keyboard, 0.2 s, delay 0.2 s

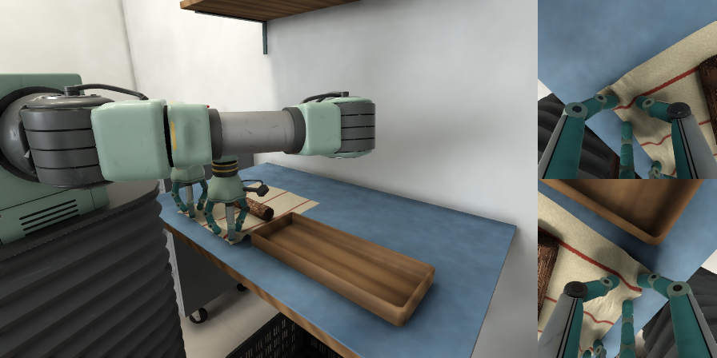R -106 353 623, 0 100 0, -72 0 -69, 36, tips 0 -22 146, 21 12 146, -27 16 147. L -232 353 756, 0 100 0, 72 0 69, 36, tips 0 22 147, 21 -13 146, -28 -17 146. Base. Camera 368, -1 33 94, 100 3 0

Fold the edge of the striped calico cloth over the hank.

R> d2 w2 x7 thumb 0 2 0 index -2 -1 0 L> d2 w2 x8 thumb 0 -3 0 index -2 1 0 middle 0 -1 0
